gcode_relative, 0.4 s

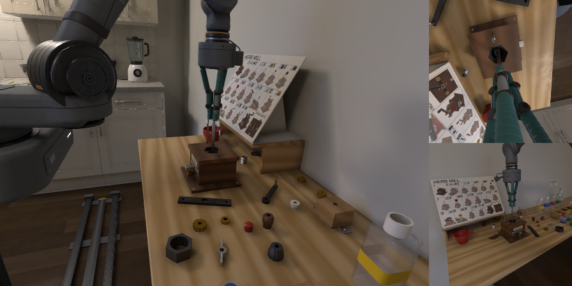R 525 164 203, -1 0 -100, -87 -50 0, 7. Base. Camera 304 -489 381, 31 88 -36, 95 -31 4

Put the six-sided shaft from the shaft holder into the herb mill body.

G91 G1 X-0.6 Y-0.3 Z-3.4 A0.0 B0.0 C0.0 S0.1
